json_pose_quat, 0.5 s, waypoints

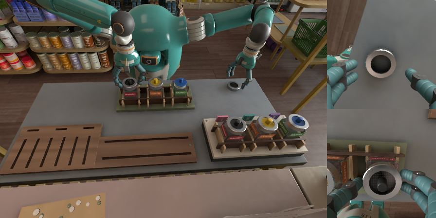R 400 -103 117, 1 -2 -100, 8 -100 2, 59, tips 0 -38 145, 12 38 146, -12 38 147. L 339 405 52, 0 -1 -100, 95 32 0, 79, tips 0 48 146, 12 -47 147, -12 -47 147. Base. Camera 941 -35 595, -63 9 -77, 10 99 4
{"right": {"position": [0.400, -0.103, 0.117], "rotation": [0.010, 0.999, 0.039, 0.004], "gripper": 0.059, "thumb": [0.000, -0.038, 0.145], "index": [0.012, 0.038, 0.146], "middle": [-0.012, 0.038, 0.147]}, "left": {"position": [0.339, 0.405, 0.052], "rotation": [0.002, 0.582, 0.813, -0.003], "gripper": 0.079, "thumb": [0.000, 0.048, 0.146], "index": [0.012, -0.047, 0.147], "middle": [-0.012, -0.047, 0.147]}, "base": [0.000, 0.000, 0.000]}

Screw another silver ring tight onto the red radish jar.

{"right": {"gripper": 0.074, "thumb": [0.000, -0.046, 0.145], "index": [0.012, 0.045, 0.146], "middle": [-0.012, 0.046, 0.147]}}
